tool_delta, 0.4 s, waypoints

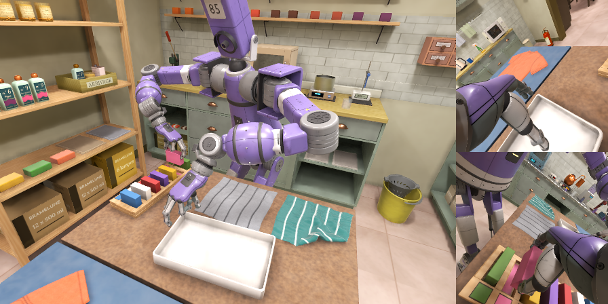R -218 526 974, 0 100 1, 88 1 -47, 74, tips 15 4 125, 23 93 125, 6 93 125, -10 43 56. L -114 513 576, 0 100 0, 72 0 69, 92, tips 15 7 125, 24 -101 125, 7 -100 125, -10 -40 66. Base. Camera 1449, 2 46 89, 100 -4 0

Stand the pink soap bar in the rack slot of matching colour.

R500498532500500500485t502540493i499478499m500479497r500500500 L500500500500500500501t500500500i500500501m500500500r500500500 B500500500
